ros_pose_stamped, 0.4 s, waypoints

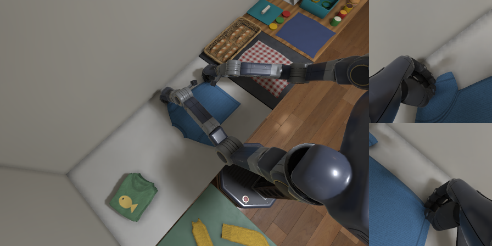R 591 -86 14, 3 0 -100, 100 0 3, 0, tips 17 44 121, 22 58 124, 4 58 123, -12 57 122, -28 59 110. L 660 142 13, 4 0 -100, -100 0 -4, 0, tips 17 -47 119, 21 -60 124, 4 -57 123, -12 -57 122, -28 -59 109. Base. Camera 247 420 930, 27 -23 -94, -72 -69 -4
right_pose: {position: {x: 0.5906, y: -0.0864, z: 0.0140}, orientation: {x: 0.707, y: 0.707, z: 0.012, w: 0.012}}
right_gripper: {position: 0.0000}
right_thumb: {thumb_x: 0.0166, thumb_y: 0.0437, thumb_z: 0.1208}
right_index: {index_x: 0.0215, index_y: 0.0577, index_z: 0.1244}
right_middle: {middle_x: 0.0037, middle_y: 0.0578, middle_z: 0.1229}
right_ring: {ring_x: -0.0124, ring_y: 0.0566, ring_z: 0.1218}
right_little: {little_x: -0.0276, little_y: 0.0585, little_z: 0.1095}
left_pose: {position: {x: 0.6605, y: 0.1419, z: 0.0133}, orientation: {x: -0.707, y: 0.707, z: -0.014, w: 0.012}}
left_gripper: {position: 0.0000}
left_thumb: {thumb_x: 0.0166, thumb_y: -0.0466, thumb_z: 0.1194}
left_index: {index_x: 0.0206, index_y: -0.0602, index_z: 0.1243}
left_middle: {middle_x: 0.0039, middle_y: -0.0566, middle_z: 0.1227}
left_ring: {ring_x: -0.0124, ring_y: -0.0570, ring_z: 0.1217}
left_little: {little_x: -0.0277, little_y: -0.0592, little_z: 0.1095}
base: {forward: 0.0000, left: 0.0000, turn_left: 0.000}

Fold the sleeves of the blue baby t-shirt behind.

right_pose: {position: {x: 0.5877, y: -0.0864, z: 0.0120}, orientation: {x: 0.707, y: 0.707, z: 0.011, w: 0.011}}
right_thumb: {thumb_x: 0.0183, thumb_y: 0.0617, thumb_z: 0.1124}
right_index: {index_x: 0.0199, index_y: 0.0421, index_z: 0.1196}
right_middle: {middle_x: 0.0045, middle_y: 0.0521, middle_z: 0.1222}
right_ring: {ring_x: -0.0124, ring_y: 0.0539, ring_z: 0.1218}
right_little: {little_x: -0.0276, little_y: 0.0558, little_z: 0.1095}
left_pose: {position: {x: 0.6577, y: 0.1420, z: 0.0133}, orientation: {x: -0.707, y: 0.707, z: -0.013, w: 0.011}}
left_thumb: {thumb_x: 0.0186, thumb_y: -0.0636, thumb_z: 0.1111}
left_index: {index_x: 0.0199, index_y: -0.0430, index_z: 0.1176}
left_middle: {middle_x: 0.0041, middle_y: -0.0521, middle_z: 0.1212}
left_ring: {ring_x: -0.0124, ring_y: -0.0554, ring_z: 0.1217}
left_little: {little_x: -0.0278, little_y: -0.0571, little_z: 0.1095}
base: {forward: -0.0008, left: -0.0002, turn_left: 0.000}
